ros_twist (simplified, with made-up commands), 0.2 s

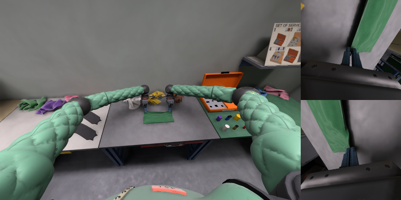R 746 -248 831, -47 1 -88, 88 0 -47, 2. L 762 -18 831, -47 0 -88, -88 0 47, 7. Base. Head -5 44. Camera 150 -10 1581, 71 -6 -70, -9 -100 0

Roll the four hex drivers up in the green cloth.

right_twist: {linear: {x: 0.003, y: 0.004, z: -0.020}, angular: {x: 0.00, y: 0.00, z: 0.00}}
right_gripper: {position: 0.000}
left_twist: {linear: {x: 0.004, y: -0.002, z: -0.019}, angular: {x: 0.00, y: 0.00, z: 0.00}}
left_gripper: {position: 0.006}
cmd_vel: {linear: {x: 0.000, y: 0.000}, angular: {z: 0.00}}
head: {pan: 0.00, tilt: 0.00}
